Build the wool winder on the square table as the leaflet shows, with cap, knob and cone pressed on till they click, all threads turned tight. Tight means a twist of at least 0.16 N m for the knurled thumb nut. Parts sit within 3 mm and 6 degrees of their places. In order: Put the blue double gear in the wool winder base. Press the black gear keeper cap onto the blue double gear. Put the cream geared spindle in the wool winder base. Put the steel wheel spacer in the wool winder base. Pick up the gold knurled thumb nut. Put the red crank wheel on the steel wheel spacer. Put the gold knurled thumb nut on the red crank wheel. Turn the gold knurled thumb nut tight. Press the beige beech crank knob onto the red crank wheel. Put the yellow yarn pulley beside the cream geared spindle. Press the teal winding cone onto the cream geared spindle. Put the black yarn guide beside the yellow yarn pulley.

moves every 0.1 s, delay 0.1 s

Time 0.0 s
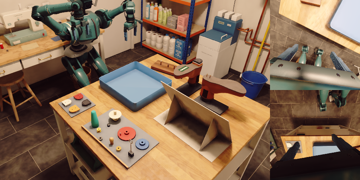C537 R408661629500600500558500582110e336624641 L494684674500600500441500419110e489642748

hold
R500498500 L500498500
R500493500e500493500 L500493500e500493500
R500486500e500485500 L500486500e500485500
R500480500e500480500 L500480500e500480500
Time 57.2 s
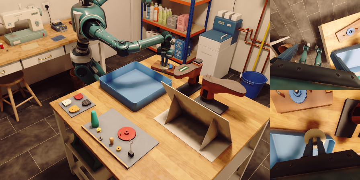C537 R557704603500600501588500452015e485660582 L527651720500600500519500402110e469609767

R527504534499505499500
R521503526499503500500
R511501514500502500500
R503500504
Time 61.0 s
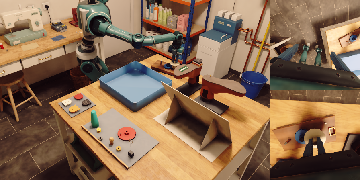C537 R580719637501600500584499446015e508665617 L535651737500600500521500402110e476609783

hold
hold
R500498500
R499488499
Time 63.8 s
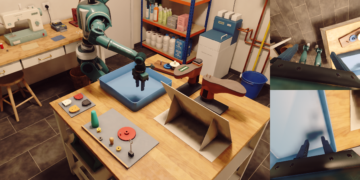C537 R509715544501600501559500419042e443636571 L535651737500600500521500402110e476609783

R467502458499504500500
R468502458500504501500
R469502460500505501500
R474502466500504500500
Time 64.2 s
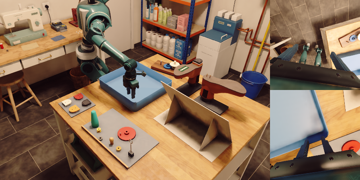C537 R494716526501600501553500415042e441636571 L535651737500600500521500402110e476609783

R480501474500503500500
R489500486
R497500495
hold
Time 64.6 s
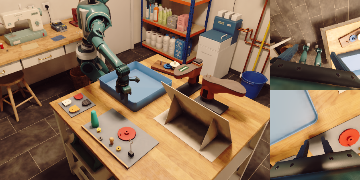C537 R486716514501600501549500413042e443638571 L535651737500600500521500402110e476609783

R500500500
B499500500
B496498502
B489494504
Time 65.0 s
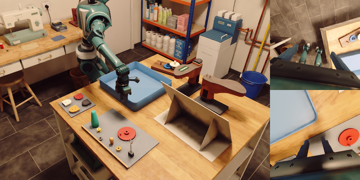C537 R486716514501600501549500413042e443639571 L534651737500600500521500402110e476609783

B480490507
B471486510
B464483514
B457480516
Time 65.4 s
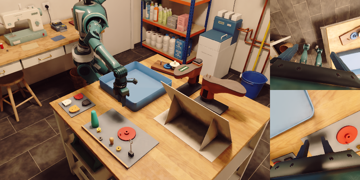C537 R482716509500600501551500414042e439639566 L525651733500600500524500403110e467609778

B452477518
B447474520
B444472521
B441471522
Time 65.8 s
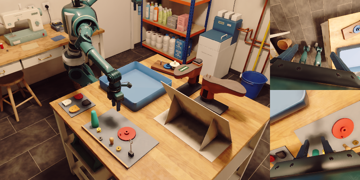C537 R474716498500600501556500417042e428639553 L504651724500600500529500404110e445609767

B439470523
B438470523
B439470523
B441471522
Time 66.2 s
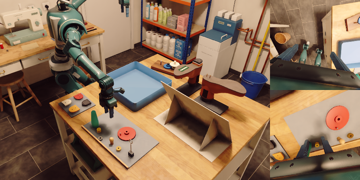C537 R465716483500600501562500421042e416639536 L479651711500600500536500407110e418609750

B444473521
B448475520
B453477518
B458480516
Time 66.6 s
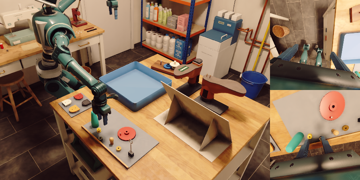C537 R458716470500600501567500425042e405639518 L458651698500600500542500409110e393609732

B465483513
B472487510
B480490507
B488494504
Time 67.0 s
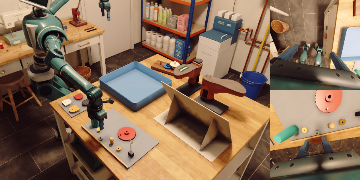C537 R454716462500600501569500428042e399639507 L445651690500600500545500411110e378609720

hold
hold
R502510501 B500500500
R503522500
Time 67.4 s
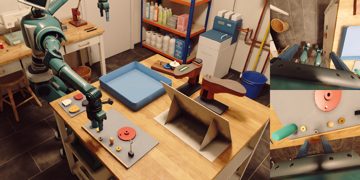C537 R454716461500600501570500428042e398639505 L444651689500600500546500411110e375609718

R504524500
R504519501499500499500
R502510501
R500503500
